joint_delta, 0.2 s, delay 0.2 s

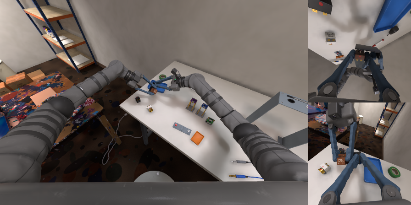R joints 41 27 -41 85 100 -56 -51, 661 -23 125, 38 83 -41, 91 -25 34, 2. L joints 63 26 -66 66 137 -80 98, 613 5 112, -10 -80 -59, 80 -42 43, 29. Camera 96 -1 621, 63 0 -78, 0 -100 0

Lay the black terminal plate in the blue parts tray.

R500500500501501500501498 L482530495569466594590471
